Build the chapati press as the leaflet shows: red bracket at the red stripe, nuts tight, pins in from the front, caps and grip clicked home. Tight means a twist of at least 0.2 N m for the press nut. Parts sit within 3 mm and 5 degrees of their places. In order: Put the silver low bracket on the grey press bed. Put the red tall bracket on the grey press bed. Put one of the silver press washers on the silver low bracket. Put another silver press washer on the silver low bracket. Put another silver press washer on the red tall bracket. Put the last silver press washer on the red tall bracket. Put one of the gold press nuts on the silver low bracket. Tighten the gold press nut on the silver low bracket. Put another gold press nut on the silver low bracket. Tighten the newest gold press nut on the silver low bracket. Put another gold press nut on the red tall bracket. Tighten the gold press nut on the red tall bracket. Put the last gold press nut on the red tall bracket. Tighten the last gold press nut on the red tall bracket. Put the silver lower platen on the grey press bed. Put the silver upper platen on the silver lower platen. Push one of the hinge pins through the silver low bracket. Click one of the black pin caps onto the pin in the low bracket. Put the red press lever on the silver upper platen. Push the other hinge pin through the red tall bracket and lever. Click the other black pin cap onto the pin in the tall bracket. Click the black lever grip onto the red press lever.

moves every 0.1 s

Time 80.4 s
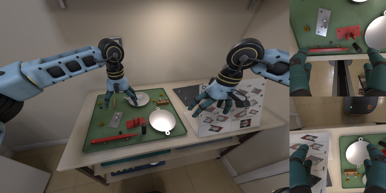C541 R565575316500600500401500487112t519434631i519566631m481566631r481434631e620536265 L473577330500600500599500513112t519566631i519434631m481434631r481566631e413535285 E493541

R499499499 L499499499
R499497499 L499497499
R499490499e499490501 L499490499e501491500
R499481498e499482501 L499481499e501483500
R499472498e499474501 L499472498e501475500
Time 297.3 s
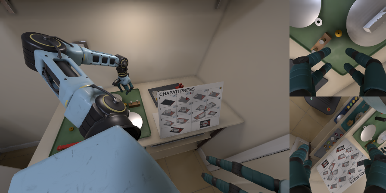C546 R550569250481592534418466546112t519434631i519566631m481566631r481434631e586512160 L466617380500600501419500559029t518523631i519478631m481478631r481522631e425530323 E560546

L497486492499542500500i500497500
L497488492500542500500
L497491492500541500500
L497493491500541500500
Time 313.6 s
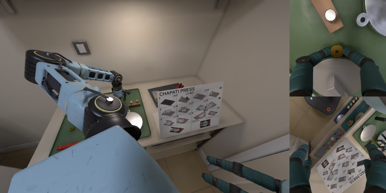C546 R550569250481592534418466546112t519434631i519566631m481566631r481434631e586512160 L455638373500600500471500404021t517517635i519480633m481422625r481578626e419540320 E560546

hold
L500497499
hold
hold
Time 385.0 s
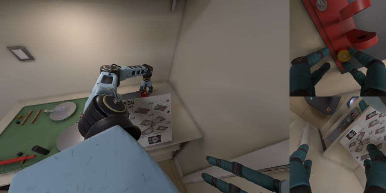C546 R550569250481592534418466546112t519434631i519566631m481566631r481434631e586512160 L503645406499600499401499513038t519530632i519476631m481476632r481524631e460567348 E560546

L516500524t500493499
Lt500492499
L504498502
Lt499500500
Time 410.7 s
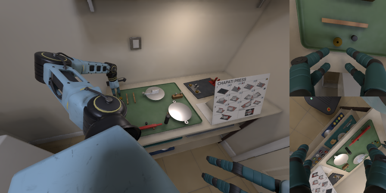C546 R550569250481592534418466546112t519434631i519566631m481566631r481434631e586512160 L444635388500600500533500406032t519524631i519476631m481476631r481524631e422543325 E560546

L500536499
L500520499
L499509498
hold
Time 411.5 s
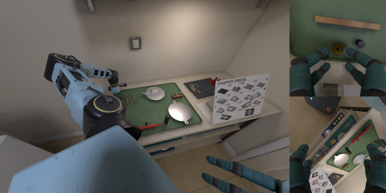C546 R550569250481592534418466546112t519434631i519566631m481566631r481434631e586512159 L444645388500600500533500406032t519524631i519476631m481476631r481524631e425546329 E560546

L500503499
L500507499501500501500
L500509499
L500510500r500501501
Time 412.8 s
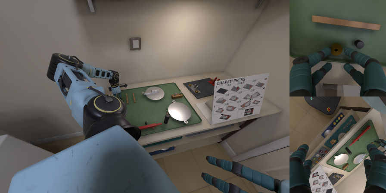C545 R550569251481592534418466546112t519434631i519566631m481566631r481434631e585512161 L444646389499600499533499406025t519520631i519479631m481480631r481521629e425547332 E560546

Lt500495500i500501500m500504500r500499502
Lt500495500i500499500m500504500
Lt500495500m500504500
Lt500495500m500504500
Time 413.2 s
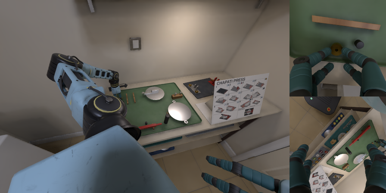C545 R550569251481592534418466546112t519434631i519566631m481566631r481434631e586512161 L444646389499600499533499406019t519514631i519479631m481484631r481520629e425547332 E560546

Lt500500499m500504500r500504502
Lt500501500m500504500
Lm500504500
Lm500504500r500505502
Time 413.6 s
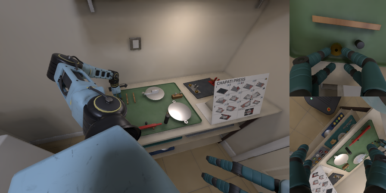C545 R550569251481592534418466546112t519434631i519566631m481566631r481434631e586512161 L444646389499600499533499406020t519514631i519479631m481489631r481521628e426547331 E560546

Lm500504500
Lt500494498i500508498m500506497r500497501
Li500509498m500506497r500496501
Lt500494498r500495501
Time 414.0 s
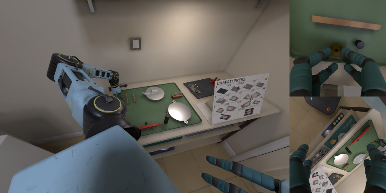C545 R550569251481592534418466546112t519434631i519566631m481566631r481434631e586512161 L444646389499600499533500406016t519513631i519481631m481494629r481521628e426547331 E560546

Li500507498
hold
hold
L499501502t500496499i500508498m500502500r500495501
L499492502t500495498i500508498m500503499r500493500e494499494
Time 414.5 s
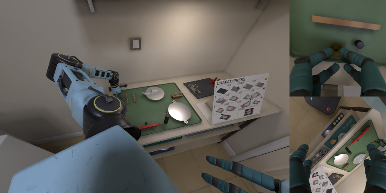C545 R550569251481592534418466546112t519434631i519566631m481566631r481434631e586512161 L444646389500600500533500406009t519509630i519485629m481497628r481520629e425546331 E560546

L500475502t500495498i500507498m500504498r500492499
L503458501501497500500t500495498i500508497m500505498r500493499
L514453496500489500500t500494498i500510497m500505498r500494499
L528459493500480500500t500493497i500511496m500505497r500495498
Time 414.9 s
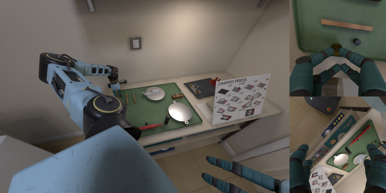C546 R550569250481592534418466546112t519434631i519566631m481566631r481434631e586512159 L446636388500600501536501407008t519509630i519485630m481500627r481513628e423543325 E560546

L543472492500470500500i500512496m500506497r500494498
L554483492500463500500t500492496i500514494m500507496r500493497
L560490492500458499500t500491496i500515494m500508496r500492497e512503514
L562491491500456499500t500490495i500516493m500508495r500491496e514509517
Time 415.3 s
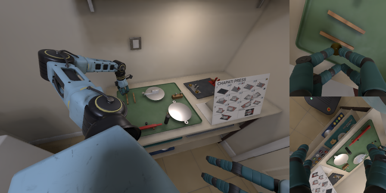C546 R550569250481592534418466546112t519434631i519566631m481566631r481434631e586512160 L462629386499600500569501427008t519509630i519485630m481501627r481513628e424542328 E560546

L562490490500456499500t500489495i500517492m500509494r500489495
L562490490500456500500
L562490491501456500500
L561491491501456500500
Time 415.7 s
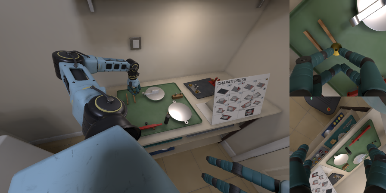C546 R550569250481592534418466546112t519434631i519566631m481566631r481434631e586512160 L483626384499600500595501470008t519509630i519485630m481501626r481512628e430545334 E560546

L561491491501456499500
L561491491500456499500
L561491491500456499500
L561490491500456500500
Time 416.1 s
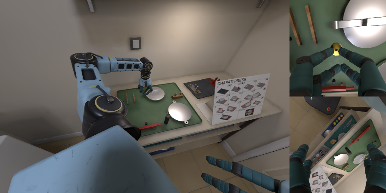C546 R550569250481592534418466546112t519434631i519566631m481566631r481434631e586512159 L503623381499600500598501520008t519509630i519485630m481501626r481512628e440550341 E560546

L561490491501456500500
L558491491501458500500
L542493493501470500500
L522496495
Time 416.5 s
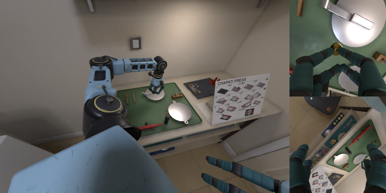C546 R549569250481592534418466546112t519434631i519566631m481566631r481434631e585512159 L522620379499600500578501562008t519509630i519485630m481501626r481512628e453556347 E560546

hold
hold
L499499499500500499500
hold
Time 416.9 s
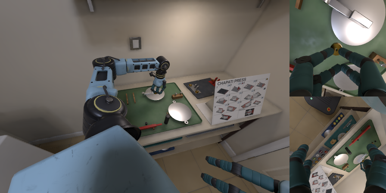C546 R549569250481592534418466546112t519434631i519566631m481566631r481434631e586512160 L524620379499600500575501566008t519509630i519485630m481501626r481512628e455557348 E560546

hold
B501500500
B505499500
B510497500
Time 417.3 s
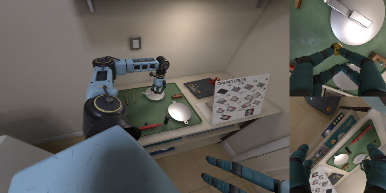C546 R550569250481592534418466546112t519434631i519566631m481566631r481434631e586512160 L524620379499600500575500566008t519509630i519485630m481501626r481512628e455557348 E560546

B516496500
B521495500
B527493501
B532491501
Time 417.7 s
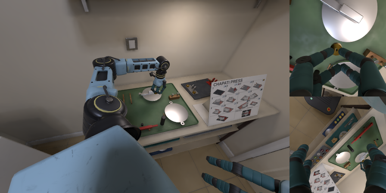C546 R550569250481592534418466546112t519434631i519566631m481566631r481434631e586512160 L524620379499600500575500566008t519509630i519485630m481501626r481512628e455557348 E560546

B537491501
B541490500
B546488500
B550487501
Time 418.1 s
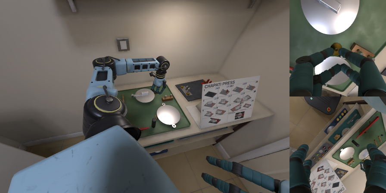C546 R550569250481592534418466546112t519434631i519566631m481566631r481434631e586512160 L524620379499600500575500566008t519509630i519485630m481501626r481512628e455557348 E560546

B553487501
B556486501
B559485500
B561484501
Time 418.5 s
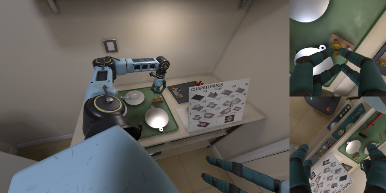C546 R550569250481592534418466546112t519434631i519566631m481566631r481434631e586512160 L524620379499600500575500566008t519509630i519485630m481501626r481512628e455557348 E560546

B563484501
B565484501
B566483501
B566483501
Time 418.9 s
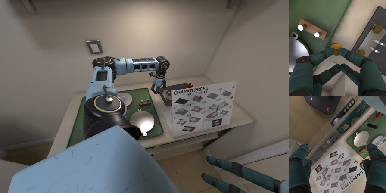C546 R550569250481592534418466546112t519434631i519566631m481566631r481434631e586512160 L524620379499600500575501566008t519509630i519485630m481501626r481512628e455557348 E560546

B566483501
B565484500
B564484501
B563484501
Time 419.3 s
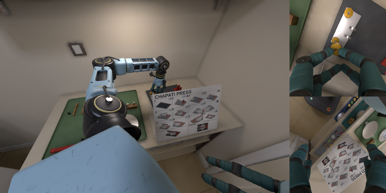C546 R549569250481592534418466546112t519434631i519566631m481566631r481434631e585512159 L524620379499600500575501566008t519509630i519485630m481501626r481512628e454557348 E560546

B561484501
B558485501
B555486501
B552487500
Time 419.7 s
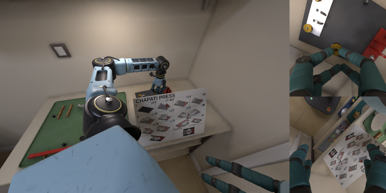C546 R549569250481592534418466546112t519434631i519566631m481566631r481434631e585512159 L524620379499600500575501566008t519509630i519485630m481501626r481512628e454557348 E560546

B549488500
B545489501
B540489501
B535491500
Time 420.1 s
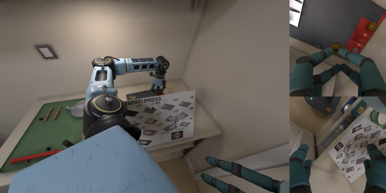C546 R549569250481592534418466546112t519434631i519566631m481566631r481434631e585512159 L524620378499600500575501566008t519509630i519485630m481501626r481512628e454557347 E560546

B531492500
B526494501
B520495501
B514496500
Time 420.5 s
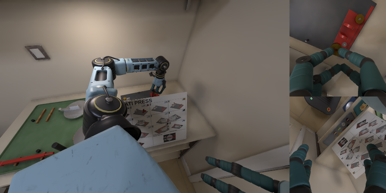C546 R549569250481592534418466546112t519434631i519566631m481566631r481434631e585512159 L523620378499600500575501566008t519509630i519485630m481501626r481512628e453557347 E560546

B509497500
hold
hold
hold
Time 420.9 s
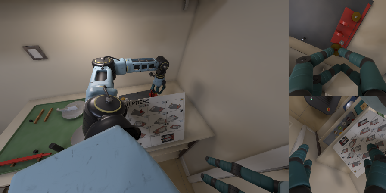C546 R549569250481592534418466546112t519434631i519566631m481566631r481434631e585512159 L524620379499600500575501566008t519509630i519485630m481501626r481512628e454557348 E560546

hold
hold
hold
hold
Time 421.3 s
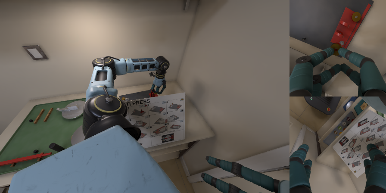C546 R550569250481592534418466546112t519434631i519566631m481566631r481434631e586512159 L524620379499600500575501566008t519509630i519485630m481501626r481512628e454557348 E560546

hold
L500501498
L507515497
L514531496
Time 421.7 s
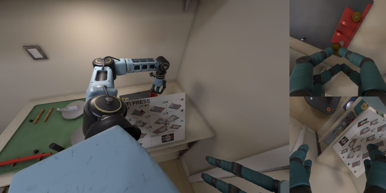C546 R549569250481592534418466546112t519434631i519566631m481566631r481434631e586512160 L525621379499600500575500566008t519509630i519485630m481501626r481512628e455557348 E560546

L517541495
L517542496500500499500
L511536496
L505527497
